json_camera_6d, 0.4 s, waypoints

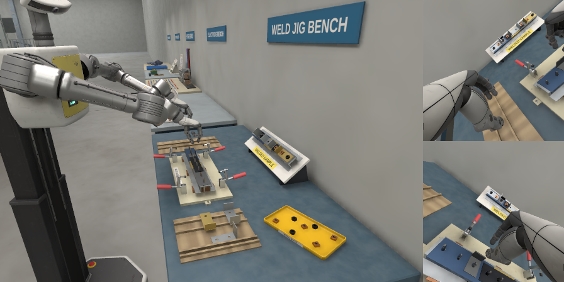R -85 -2 1412, 15 92 37, 97 -21 14, 4, tips 16 36 135, 17 65 136, 7 47 79, -11 43 71. L -177 -123 1625, 3 93 36, -99 7 -10, 50, tips 13 -18 134, 26 -83 136, 7 -84 136, -11 -44 71. Base. Camera 649, -3 -93 -36
{"right": {"position": [-0.085, -0.002, 1.412], "rotation": [-0.206, -0.340, 0.918, 0.967, -0.212, 0.139], "gripper": 0.004, "thumb": [0.016, 0.036, 0.135], "index": [0.017, 0.065, 0.136], "middle": [0.007, 0.047, 0.079], "ring": [-0.011, 0.043, 0.071]}, "left": {"position": [-0.177, -0.123, 1.625], "rotation": [0.116, 0.352, -0.929, -0.993, 0.068, -0.098], "gripper": 0.050, "thumb": [0.013, -0.018, 0.134], "index": [0.026, -0.083, 0.136], "middle": [0.007, -0.084, 0.136], "ring": [-0.011, -0.044, 0.071]}, "base": [0.000, 0.000, 0.000]}

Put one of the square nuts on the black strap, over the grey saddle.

{"right": {"position": [-0.086, -0.002, 1.414], "rotation": [-0.207, -0.339, 0.918, 0.967, -0.212, 0.139], "gripper": 0.003, "thumb": [0.016, 0.036, 0.135], "index": [0.017, 0.065, 0.136], "middle": [0.007, 0.047, 0.080], "ring": [-0.011, 0.044, 0.071]}, "left": {"position": [-0.177, -0.123, 1.626], "rotation": [0.116, 0.352, -0.929, -0.993, 0.068, -0.098], "gripper": 0.050, "thumb": [0.013, -0.018, 0.134], "index": [0.026, -0.083, 0.136], "middle": [0.007, -0.084, 0.136], "ring": [-0.010, -0.043, 0.071]}, "base": [0.003, -0.008, 0.021]}
